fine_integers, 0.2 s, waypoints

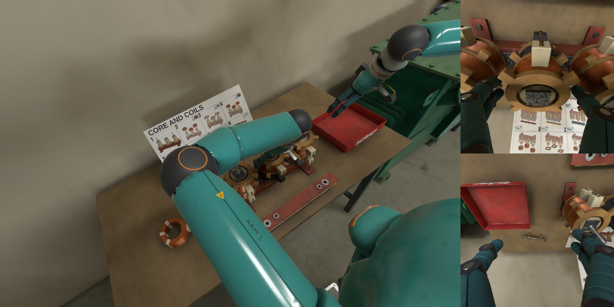R 466 -288 268, 38 -1 -93, -1 100 -1, 111, tips 0 -65 145, 12 63 147, -12 64 147. L 504 -9 166, 38 2 -93, 0 100 1, 111, tips 0 65 145, 12 -64 146, -12 -63 147. Base. Camera 153 271 755, 60 -22 -77, -52 -84 -16
46608,-28821,26826,-201,27564,-155,11117,0,-6482,14510,1152,6312,14678,-1152,6377,14697,50415,-869,16650,-29,27562,215,11113,0,6492,14544,1152,-6357,14641,-1151,-6306,14666,0,0,0

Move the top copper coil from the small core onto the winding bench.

46540,-28802,26892,-204,27553,-152,11136,0,-6476,14515,1152,6322,14670,-1151,6459,14676,50395,-867,15096,-29,27541,203,10970,0,6337,14546,1151,-6102,14645,-1152,-6111,14662,-15,-42,-1
